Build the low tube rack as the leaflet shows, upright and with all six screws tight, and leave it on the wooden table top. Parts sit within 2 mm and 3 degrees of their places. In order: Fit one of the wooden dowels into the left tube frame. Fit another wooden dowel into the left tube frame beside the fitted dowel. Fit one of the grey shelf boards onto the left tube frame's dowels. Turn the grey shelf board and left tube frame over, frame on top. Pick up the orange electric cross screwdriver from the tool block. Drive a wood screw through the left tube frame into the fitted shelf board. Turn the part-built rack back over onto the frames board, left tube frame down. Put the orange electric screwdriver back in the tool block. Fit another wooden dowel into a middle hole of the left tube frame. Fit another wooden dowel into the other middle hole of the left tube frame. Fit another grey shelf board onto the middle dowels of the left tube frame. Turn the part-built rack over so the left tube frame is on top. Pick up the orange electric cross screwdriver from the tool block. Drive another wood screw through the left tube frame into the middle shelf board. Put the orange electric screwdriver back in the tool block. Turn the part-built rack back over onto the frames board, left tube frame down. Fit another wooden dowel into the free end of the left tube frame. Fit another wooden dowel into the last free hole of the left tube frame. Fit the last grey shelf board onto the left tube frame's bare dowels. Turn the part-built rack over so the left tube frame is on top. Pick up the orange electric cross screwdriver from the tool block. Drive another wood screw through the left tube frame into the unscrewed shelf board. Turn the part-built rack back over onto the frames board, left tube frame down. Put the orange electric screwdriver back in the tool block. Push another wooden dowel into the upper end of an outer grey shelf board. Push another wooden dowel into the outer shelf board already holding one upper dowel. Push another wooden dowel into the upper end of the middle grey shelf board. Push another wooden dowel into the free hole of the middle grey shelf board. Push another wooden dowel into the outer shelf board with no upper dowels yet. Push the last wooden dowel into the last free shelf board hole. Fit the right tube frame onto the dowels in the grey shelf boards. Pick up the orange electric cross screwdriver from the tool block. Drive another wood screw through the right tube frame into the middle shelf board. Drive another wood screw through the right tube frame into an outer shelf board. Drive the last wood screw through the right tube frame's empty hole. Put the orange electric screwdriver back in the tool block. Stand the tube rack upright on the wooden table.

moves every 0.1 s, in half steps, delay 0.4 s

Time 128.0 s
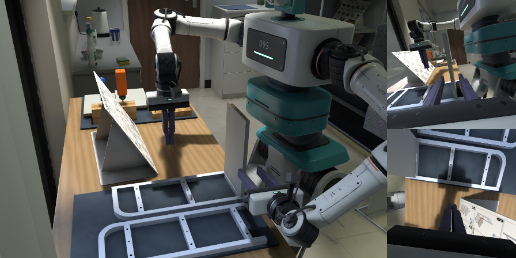C525 R481637514501600501403501474004e473552589 L539632467473509596596502527045e608571406

R515516474
R506508491
hold
hold
hold
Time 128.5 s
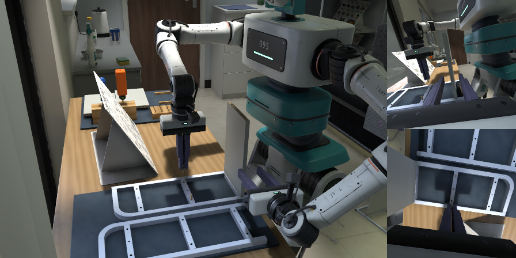C525 R493647494500600500404500473004e477558565 L539632467473508596596502527045e608571406

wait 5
R500506500
R498514500
R498522498
R498526498
R498526500
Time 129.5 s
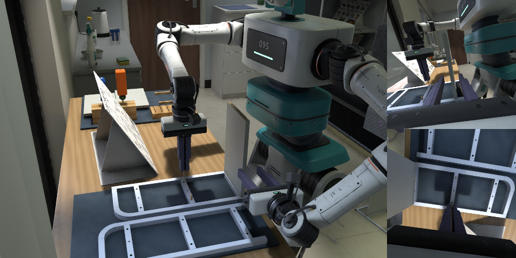C525 R493648494500600500404500473004e477559564 L539632467473508596596502527045e608571406

R500520500
R500514500
R500510500
hold
hold
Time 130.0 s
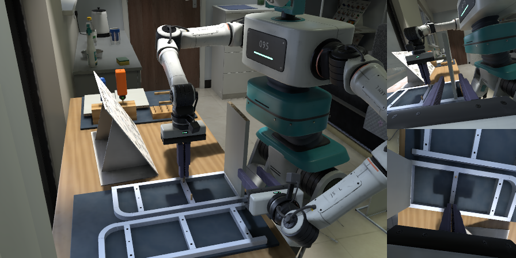C525 R492654494500600500404500473004e477562563 L539632467473508596596502527045e608571406

hold
R500508500
R500512500
R500516500
R500518500
R500516500
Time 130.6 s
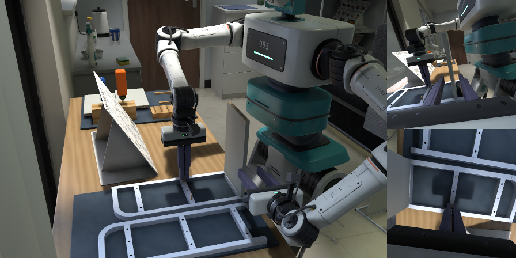C525 R492655494500600500404500473004e478563563 L539632467473508596596502527045e608571406

hold
hold
R498502500
hold
hold
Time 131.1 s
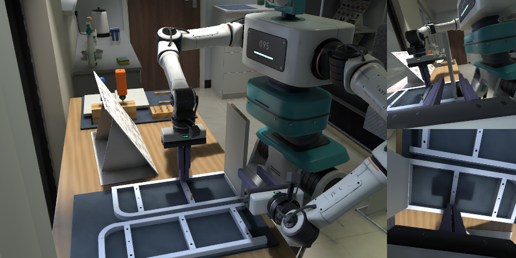C525 R492657494500600500404500473004e478564563 L539632467473509596596503527045e608571406

hold
R500500500500500500500
hold
hold
hold
R500500500500500500540
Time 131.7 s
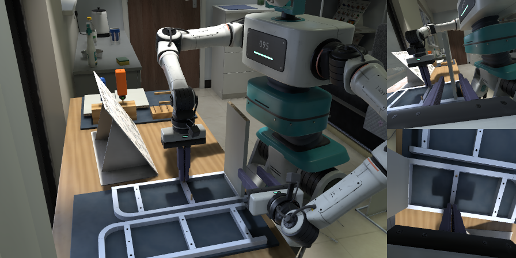C525 R492657494500600500404500473004e478564563 L539632467473509596596502527045e608571406

R500500500500500500540
R500500500500500500540
R500500500500500500540
R500500500500500500540
R500500500500500500540
R500500500500500500540
R500500500500500500540
R500500500500500500540
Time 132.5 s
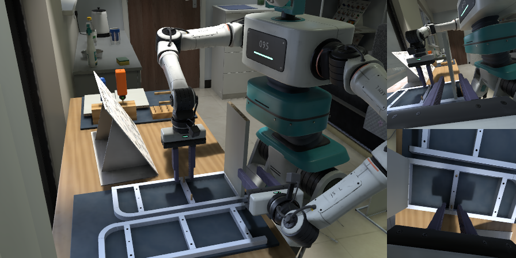C525 R492657494500600500404500473045e478564563 L539632467473508596596502527045e608571406

R500500500500500500540
R500500500500500500540
R500500500500500500540
R500500500500500500521
hold
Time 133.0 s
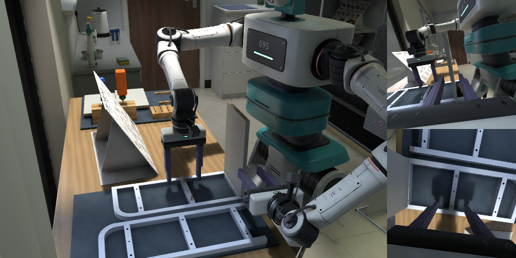C525 R492657494500600500404500473084e478564563 L539632467473508596596502527045e608571406

hold
R500498498
R500492498498502500500
R499476504
R497462516496504499500
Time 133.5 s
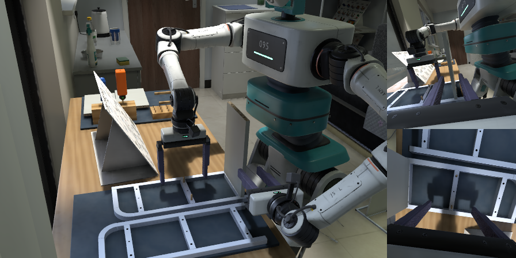C525 R492657494500600500404500473128e478564563 L539632467473508596596502527045e608571406

R495464538489510496500
R492474566481518492500
R491484592476524489500
R490486606472528487500
R489486612472532485500
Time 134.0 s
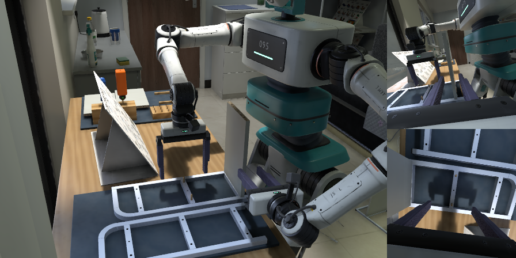C525 R492652495500600498403500475128e476561566 L539632467473508596596502527045e608571406

R489486614474534485500
R487486614476534485500
R487484614476536485500
R485482615478538486500
R485480615482538486500
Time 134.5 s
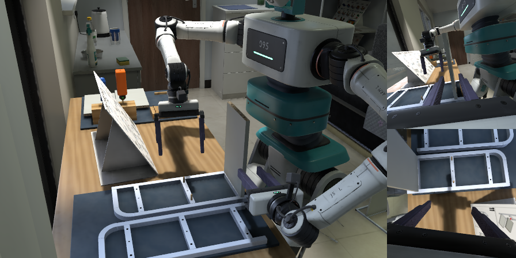C525 R489646520507596474400506498128e474560609 L539632467473508596596502527045e608571406

R483478615485538485500
R483476615485540485500
R482474617485542483500e652506559
R480472616487542483500e639514538
R481470614487544481500e624512521
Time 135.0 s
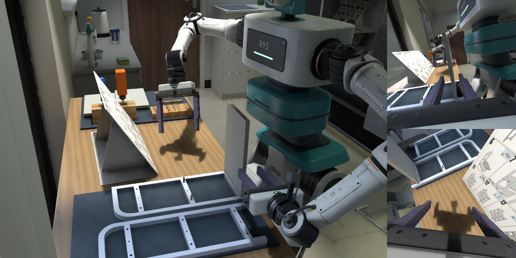C525 R486641552505587451407522529128e503563654 L539632467473508596596502527045e608571406

R480470616490546480500e610508510
R480468618490548480500e593504501
R480468618490548478500e574504496
R478468618492550476500e554498494 Le498498500
R476470618492552476500e542488496
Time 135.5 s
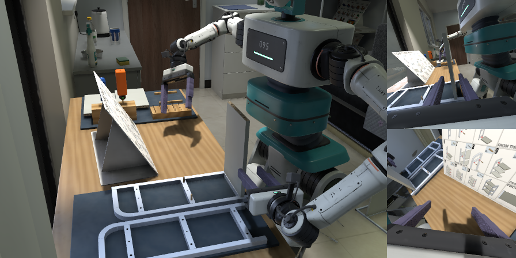C525 R481633583495578438430541558128e543565669 L539632467473508596596502527045e608571406

R478470616493554474500e525486497
R477470612493556472500e519484497
R475478609493556474500e508482500
R474482605493556474500e500480498
R473488601492558476500
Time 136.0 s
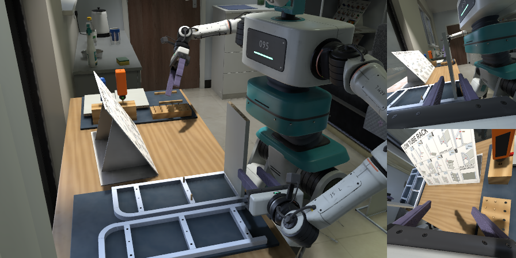C525 R475624616480575436473558577128e563565669 L539632467473508596596502527045e608571406

R469494598493558480500
R466504595493558484500
R462514593492560490500e496500501
R457526590490560500500
R454536585490556512500
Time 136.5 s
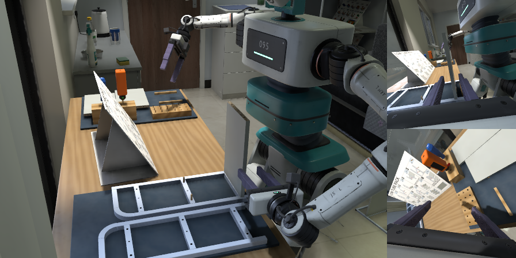C525 R468618646466576445530564570128e565560668 L539632467473508596596502527045e608571406

R451546574487550526500
R449552566485544538500
R449554554485534548500e515608483
R453554542486524554500e501624474
R460552531488514555500e478630465
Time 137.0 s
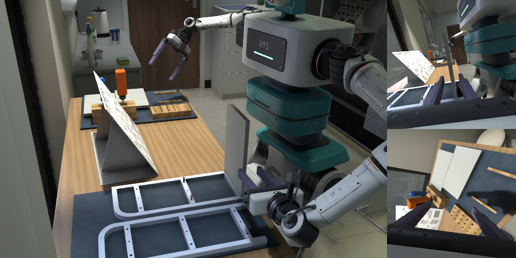C525 R457623671443573462564568535128e564561668 L539632467473508596596502527045e608571406

R465546522490508551500e457620459
R475532514495504540500e450592460
R485518505497502526500
R494510501
R498504500500500502500
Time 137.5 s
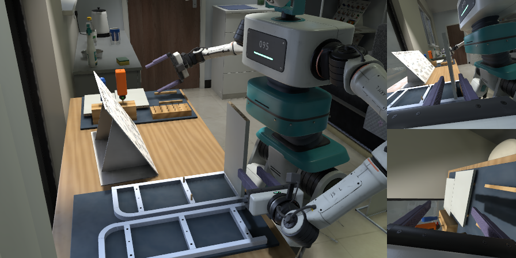C525 R445637685410534473533594507128e564590663 L539632467473509596596502527045e608571406

hold
hold
hold
hold
R496500497
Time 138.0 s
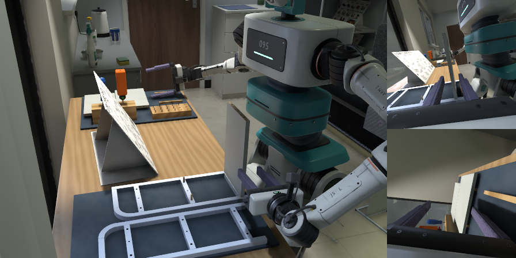C525 R441642687404513474512599503128e555605656 L539632467473508596596502527045e608571406

R493500495
R491502492500502500500
R492502490
R494502491
R493502493
R495504495502502498500
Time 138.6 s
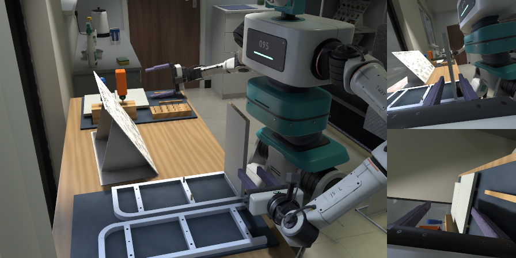C525 R440642687404513474513599503128e555605656 L539632467473508596596502527045e608571406

R498506498
R502508500500500500500
R502508500
R500506500
R500506500
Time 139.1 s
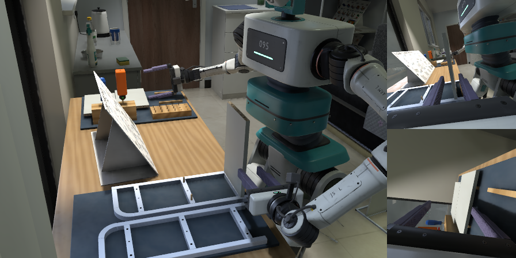C525 R438643684404514475513599504128e556605656 L539632467473508596596502527045e608571406

R500508500
R500508500
R500510500
R500502500500500500500
hold
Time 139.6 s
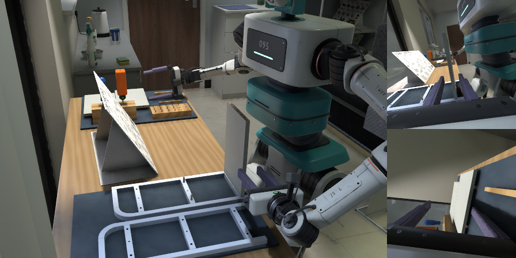C525 R439645684404513475513599503128e555606655 L539632467473508596596502527045e608571406

R498502500
hold
hold
hold
hold
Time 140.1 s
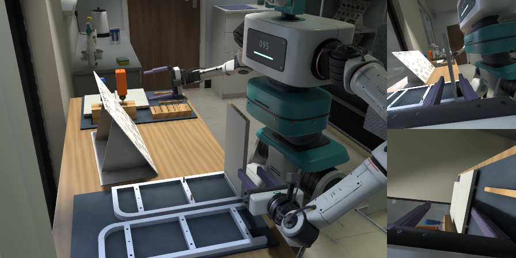C525 R439645684404513475513599503127e555607655 L539632467473508596596502527045e608571406

R490502498
R482502497
R477502494
R477502494
R477502494500500500500
R475502493
R471502493
R469502492
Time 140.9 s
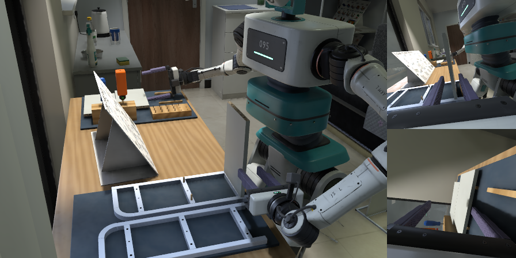C525 R436645684404513475513599503127e553607655 L539632467473508596596502527045e608571406

R469502492
R471502493
R473502491
R473502491
R473502493
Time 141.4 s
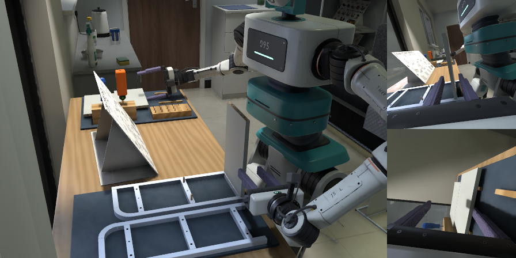C525 R430645683404514475514599504127e548607655 L539632467473508596596503527045e608571406

R477502494
hold
hold
R494502499
hold
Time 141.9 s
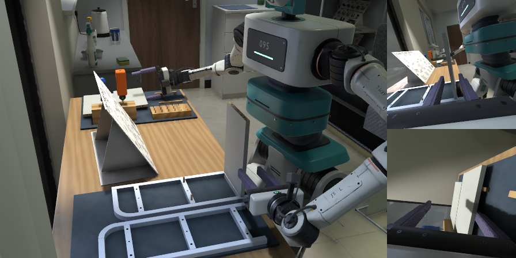C525 R424645681404514475514599504127e543607655 L539632467473508596596503527045e608571406

hold
hold
hold
hold
R496502499500500502460 L498500500500500500505
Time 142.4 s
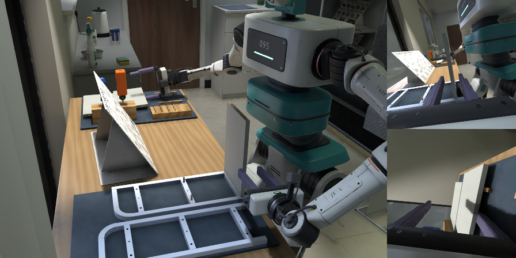C525 R422645680404514475514599504127e542607655 L539632467473508596596502527045e608571406

R496502499500500502460
R496502499500500502460
hold
R500498500500500502460
R502498500500500500460 L502500500
R502498500500502500460
R500498500500500500460
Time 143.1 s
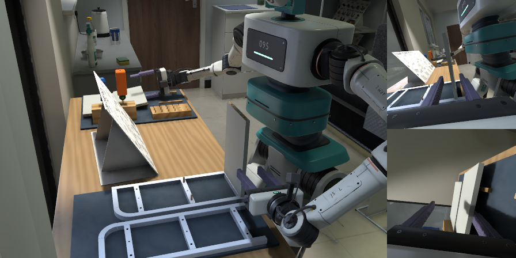C525 R422646680404514475513599504094e541607654 L539632467473508596596502527050e608571406

R500500500500500500460
R498496500500500500490
R500496500500500500494 L494498497
R500490500500500502494 L481494494
R500480500500500502494 L459488488
